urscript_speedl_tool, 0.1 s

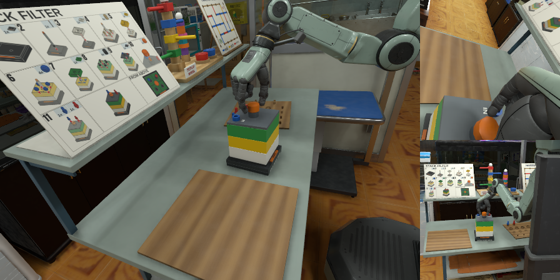R 102 281 671, 7 100 5, -87 8 -49, 28, tips 20 24 149, 20 89 150, 8 52 89, -13 49 80. Base. Camera 494, -6 50 86, 99 12 0

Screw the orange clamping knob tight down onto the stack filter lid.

speedl(in_tool([0.002, 0.003, -0.002, 0.02, -0.18, -1.54]), a=5)
rq_move(193)
set_thumb([0.000, 0.000, 0.000])
set_index([0.000, 0.000, 0.000])
set_middle([0.000, 0.000, 0.000])
set_ring([0.000, 0.000, 0.000])
set_base([0.000, 0.000, 0.00])
